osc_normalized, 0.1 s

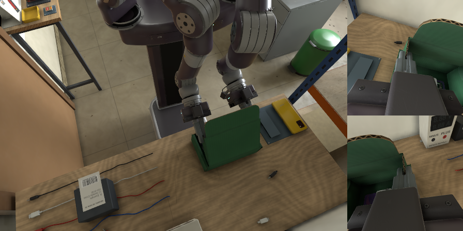R 456 -34 960, 93 1 -37, 0 -100 -1, 5. L 441 160 961, 93 13 -35, 16 -99 5, 2. Base. Camera 663 -179 1629, -44 9 -90, 27 96 -3

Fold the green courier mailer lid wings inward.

[-0.024, -0.001, -0.035, 0.006, -0.093, -0.002, 1.00, -0.021, -0.006, -0.042, 0.005, -0.092, -0.003, 1.00, 0.000, 0.000, 0.000]
